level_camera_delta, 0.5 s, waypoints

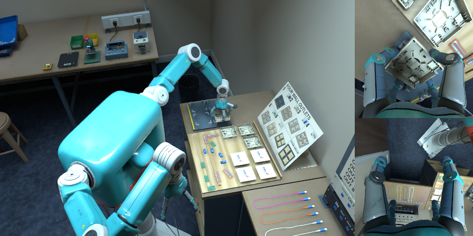R -64 856 517, 0 100 0, 47 0 88, 126, tips 0 -73 123, 72 0 123, 0 72 123, -72 0 123. L 186 1272 1345, 0 100 0, 16 0 -99, 81, tips 0 47 123, 47 0 123, 0 -47 123, -47 0 123. Base. Camera 2170, -5 69 72, 100 7 0

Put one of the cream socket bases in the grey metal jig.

R500500500 L492506530500500500485t500486498i478500496m500521496r522500496 B500500500
